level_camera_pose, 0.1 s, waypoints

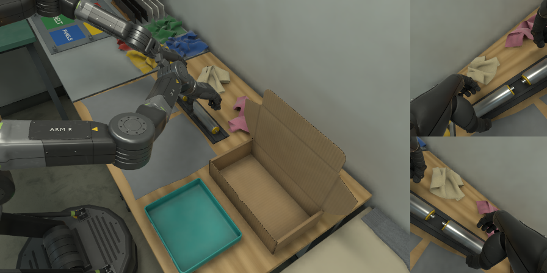R -12 764 791, 0 100 0, 84 0 55, 66, tips 15 7 125, 21 87 125, 4 88 125, -12 88 122, -28 90 109. L -121 761 959, 0 100 0, -84 0 -55, 66, tips 15 -6 125, 21 -87 126, 4 -87 125, -12 -88 121, -28 -90 109. Base. Camera 841, 0 76 65, 100 0 0
R497691448500600500584500555066t500500500i500500500m500500500r500500500l500500500 L470690490500600500416500445066t500500500i500500500m500500500r500500500l500500500 B500500500

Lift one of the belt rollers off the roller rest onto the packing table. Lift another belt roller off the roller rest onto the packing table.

R498693448500600500584500555061t500505500i500497500r500498500l500498501 L471693491500600500416500445063t500497500i500501500m500501500r500502500l500501500
